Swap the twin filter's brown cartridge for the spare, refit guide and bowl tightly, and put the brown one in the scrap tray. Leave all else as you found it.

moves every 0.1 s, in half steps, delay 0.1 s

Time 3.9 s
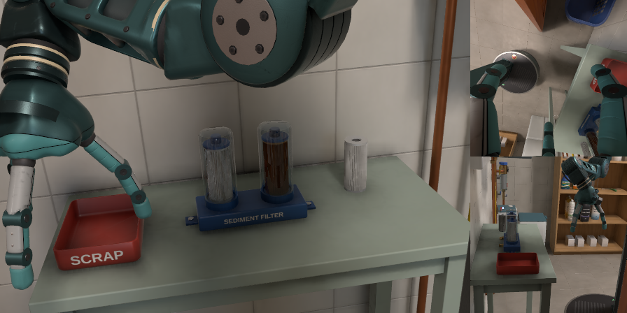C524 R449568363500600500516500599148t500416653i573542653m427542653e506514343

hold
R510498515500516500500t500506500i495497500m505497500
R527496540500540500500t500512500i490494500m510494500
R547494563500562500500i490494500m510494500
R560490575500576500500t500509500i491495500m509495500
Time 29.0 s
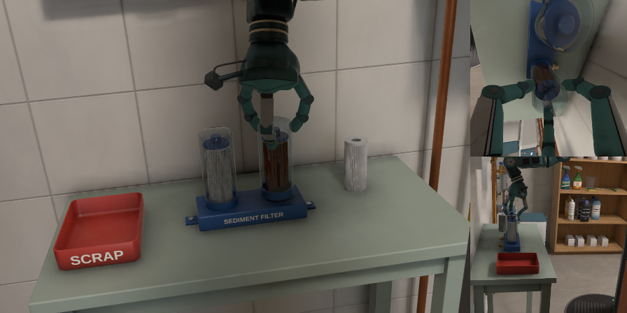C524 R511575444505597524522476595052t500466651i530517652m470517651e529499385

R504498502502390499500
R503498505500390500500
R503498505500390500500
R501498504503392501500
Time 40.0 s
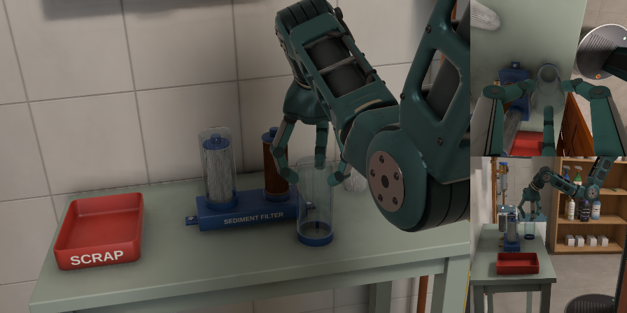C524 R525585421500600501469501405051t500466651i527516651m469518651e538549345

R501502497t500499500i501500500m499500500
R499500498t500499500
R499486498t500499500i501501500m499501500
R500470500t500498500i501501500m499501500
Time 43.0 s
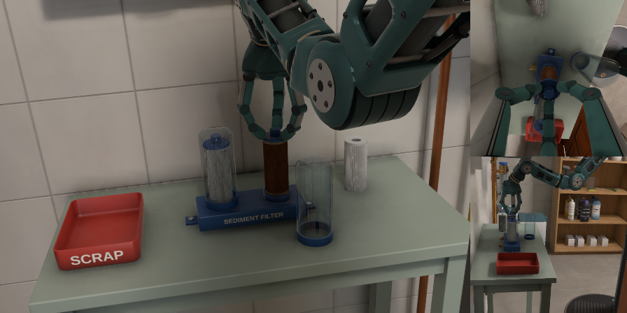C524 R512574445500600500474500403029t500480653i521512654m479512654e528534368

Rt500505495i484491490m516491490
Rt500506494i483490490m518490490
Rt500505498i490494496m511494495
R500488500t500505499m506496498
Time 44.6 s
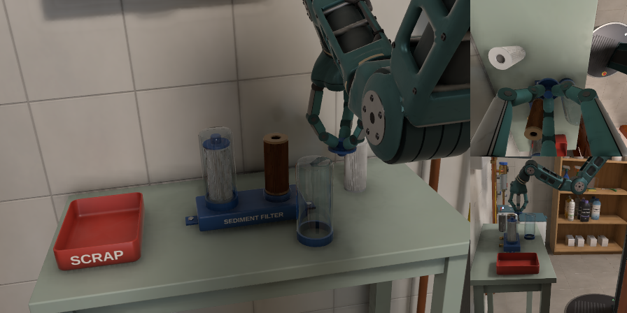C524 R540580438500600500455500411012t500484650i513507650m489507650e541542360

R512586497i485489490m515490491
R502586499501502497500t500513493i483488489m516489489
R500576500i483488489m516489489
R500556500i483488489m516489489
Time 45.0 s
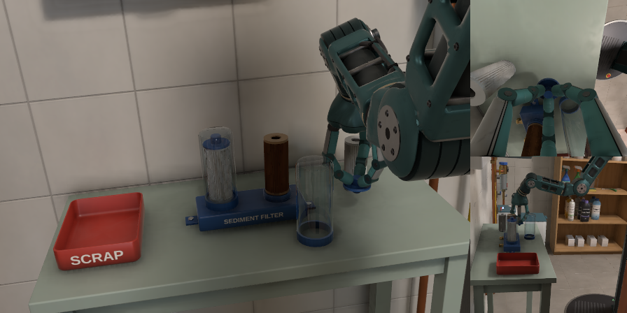C524 R545598437500600499452499412012t500484650i512507650m489506650e543544356

R502536499i483488489m516489489
R501520497i483488488m516489489
R499508498i483488488m516489489
Ri484488488m516489489
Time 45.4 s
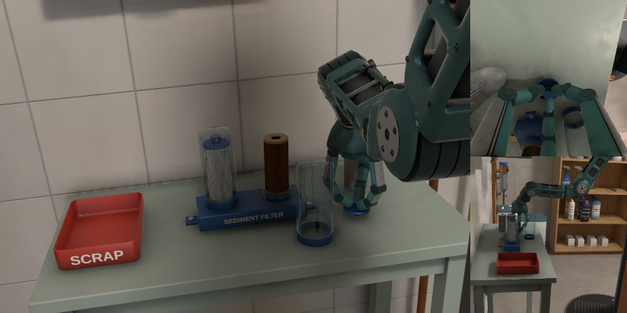C524 R545607437501600500452500413012t500485650i512507650m489506649e543544356

Ri484487489m516489490
Ri484487489m516489489
R500502500t500507497i491493495m508494495
Rt500499500i499500500m501500500
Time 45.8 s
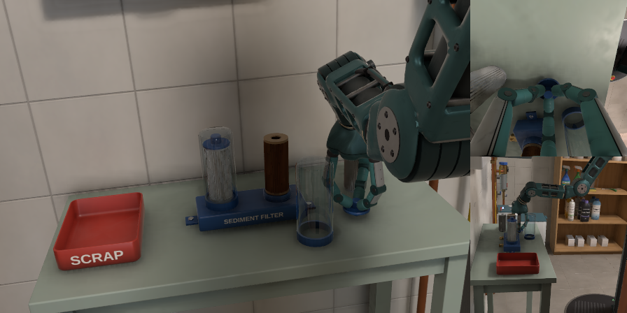C524 R545607437501600500452500413012t500485650i512507649m489506650e543544356

Ri501500500m499500500
Rt500498500i501501500m499501500
Rt500498500i501501500m498501500
Rt500498500i502501500m498501500
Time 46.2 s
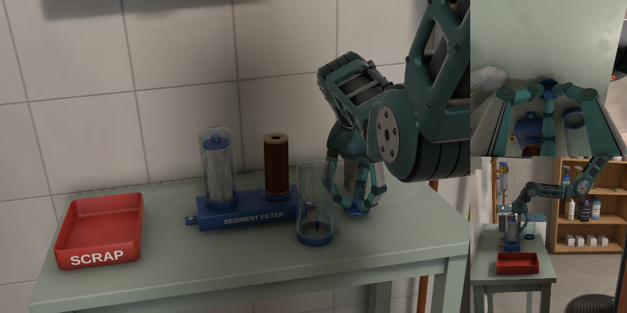C524 R545607437501600500452500413016t500482650i514508650m487507650e543544356

Rt500490501i509505501m490506501
Rt500487502i512507502m489507502
Rt500486502i513508502m489506502
Rt500493502i510506502m492505502
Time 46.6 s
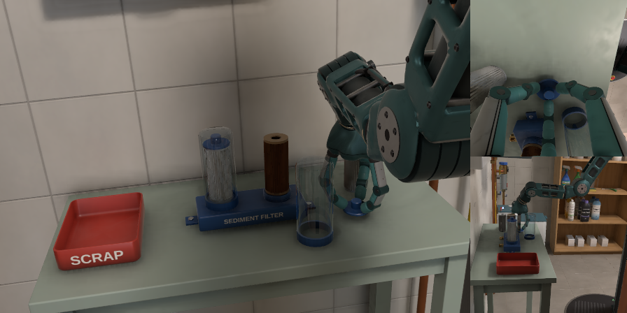C524 R545607437501600500452500413035t500472651i522513651m479512651e543544356

Rt500500501i503502501m497502501
Ri499499501
Rt500503500i497498500
hold
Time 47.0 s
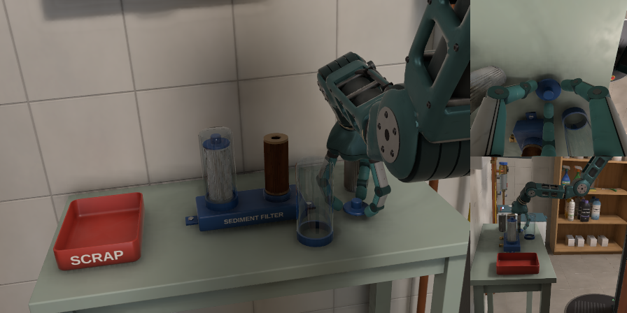C524 R545607437501600500452500413045t500469653i528516652m474515652e543544356

hold
R500472500t500494500i505503500m495503500
R500440500501502502500t500491500i507504500m493504500
R500416500500504500500i507504500m493504500
R500404500500506500500
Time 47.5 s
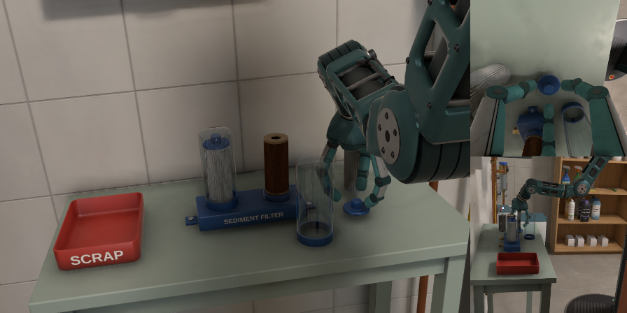C524 R545603437500600500451500413047t500468653i528516652m472516652e543545356

R491410504
R477426506
R453440512497496499500
R428452519497492499500
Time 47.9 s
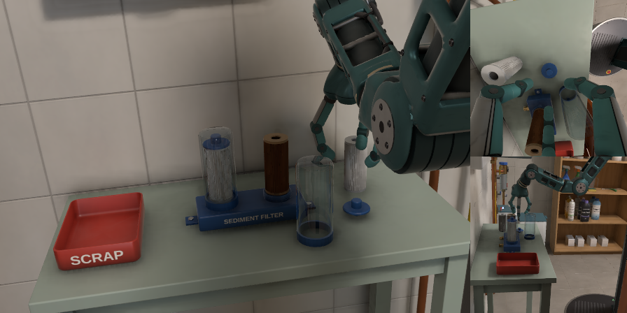C524 R543584437500600501449501414060t500462653i533519652m467519652e541543359

R413456522500490500500
R411458521500488500500
R415462521500488500500
R426470518500490500500
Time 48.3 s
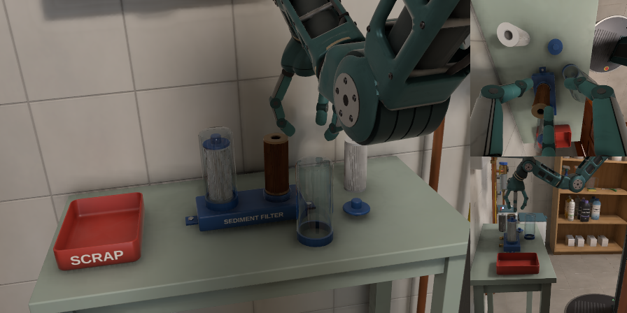C524 R527573441500600500454500411060t500462653i533519652m467519652e533537366

R444492513
R465518509498498501500
R483544504
R497560502501502502500
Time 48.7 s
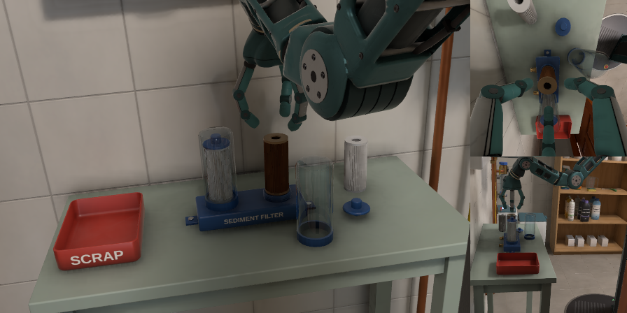C524 R512570445501600499460500409060t500462653i533519652m467519652e527532370

R502560499
R500548500
R500528500
hold
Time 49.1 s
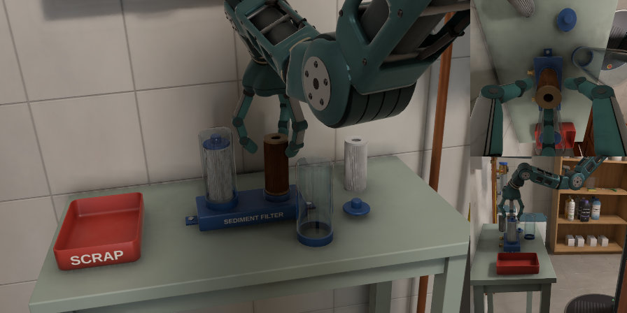C524 R512582445500600500459500409060t500462653i533519652m467519652e527534368

R500500500500502500500
hold
hold
Rt500503500i498499500m502499500
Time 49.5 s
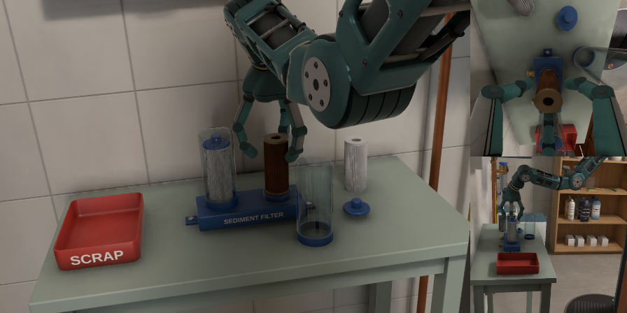C524 R511583445500600500458500409060t500462653i533519652m467519652e527534368

Rt500509500i493496500m507496500
Rt500512500i490494500m510494500
Rt500512500i490494500m510494500
Rt500505500i496497500m506497500
Rt500499500i499500500m504498500
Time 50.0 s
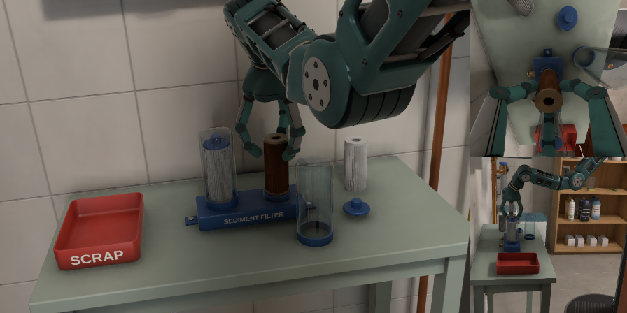C524 R511583445500600500458500409041t500472653i525515653m475514652e527534368

Rt500507497i491495496m507496497
Rt500520492i476486488m522487489
R502500499t500526488i470483483m528484483
hold
R500496500
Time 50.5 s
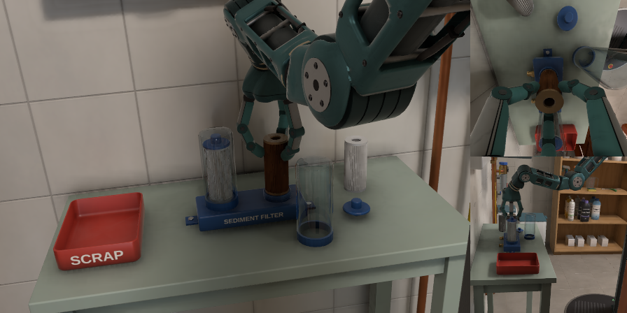C524 R512583445500600500458500409035t500474652i523514652m478513652e527534368

R500480500m526485485
R499460498t500525488i470482482m527484483
R497444492t500528486i467480479m531482480
R494440484500498500500t500531483i464479475m534480476
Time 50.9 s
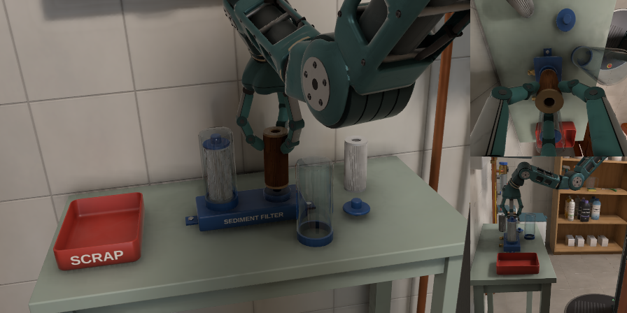C524 R511579445500600499458500409035t500474652i523513652m478513652e527534368

R490456471500494500500t500530484i465479476m533481477
R484482458500492500500t500525488i471482482m527484483
R477518443500492500500t500527486i468480479m531482480
R472546432500490500500t500530483i464479475m534480476
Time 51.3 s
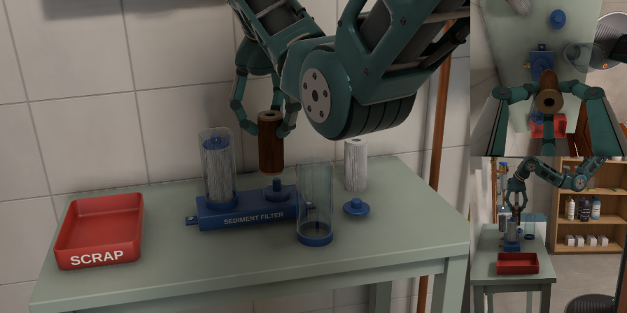C524 R509571437500600501462501408035t500475652i523513652m478513652e526536365

R471564428497488499500t500532482i463478473m535480474
R472570432497488499500i463478473
R478570445500490500500
R486562461501494502500i463478474m535480475
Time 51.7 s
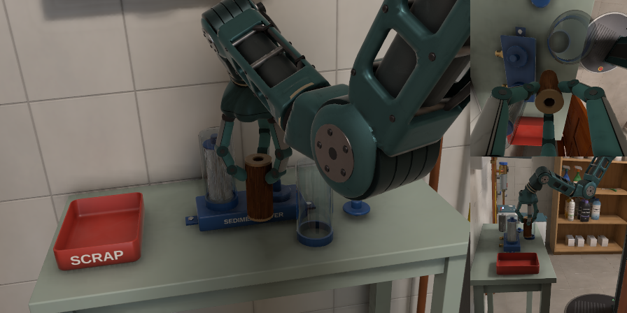C524 R503585422500600500470500405035t500475652i523513652m478512651e527544352

R492548477498496501500
R496530491
R499514498
R500504500
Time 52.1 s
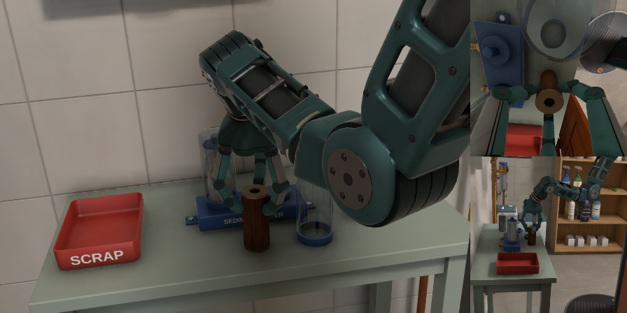C524 R501594418500600499472499404035t500475652i523513652m478512651e529547345

R500504500500500500500
hold
R500504500500500500500t500524488i471482482m528484483
R500502500t500509497i489493496m510494496
R503500501t500499500i500500501m500500501
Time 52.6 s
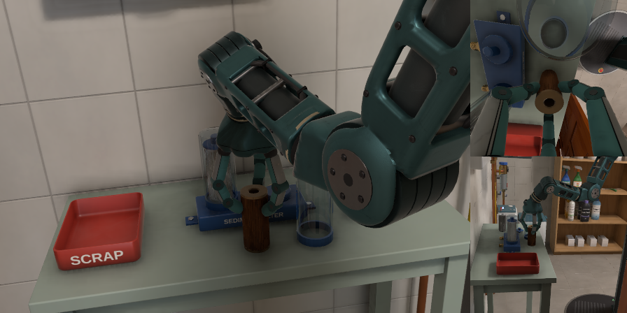C524 R501594418500600500473500404035t500475652i523513652m478513651e529547345

Rt500499500i501500500m499500500
R501500502t500499500i501501500m499501500
R500498500t500499499i501501499m499501499
R500492500t500495500i504502500m496503500
R500472500t500487500i510506500m490506500
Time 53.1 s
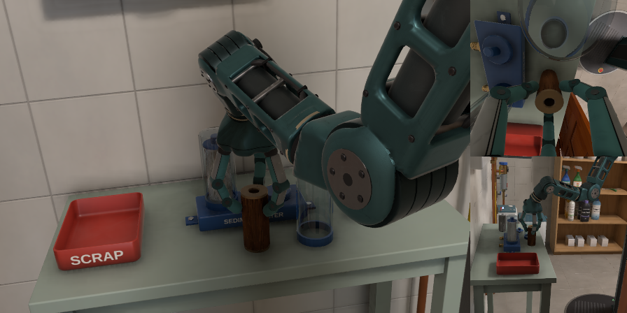C524 R501594418500600500472500404040t500472652i526515653m476514652e529547345

R501446502500498500500i509505500
R505426504t500492500m493504500
R510418508500498500500t500498500
R519432518500502500500
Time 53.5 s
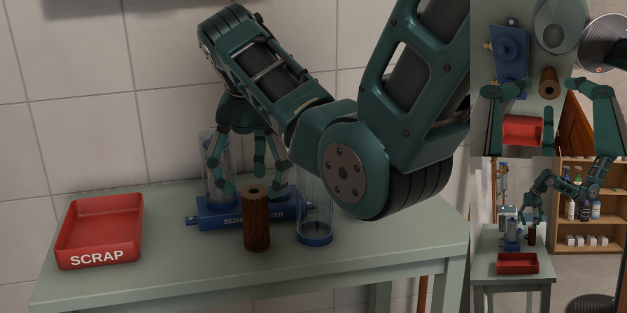C524 R501583419500600500473500404062t500460652i534520652m467519652e528546347

R533452531500506500500
R549478544500510500500
R564498556499512498500
R571510563499514498500
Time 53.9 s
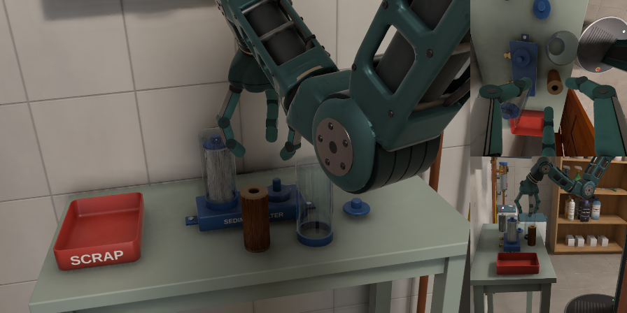C524 R508572425500600500470500405064t500460652i535520652m466520652e528543354

R572516565500512500500
R572518565501512502500
R573516566502512499500
R572516565502512499500
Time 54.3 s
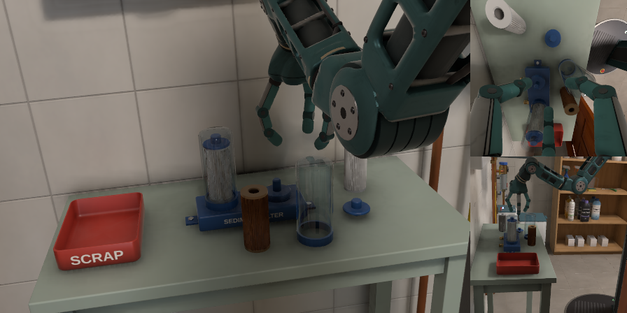C524 R524575439500600499461499408064t500460652i535520652m466520652e534539363

R572518565502510499500
R572518565502510499500
R570516562503510501500
R558512550503508501500
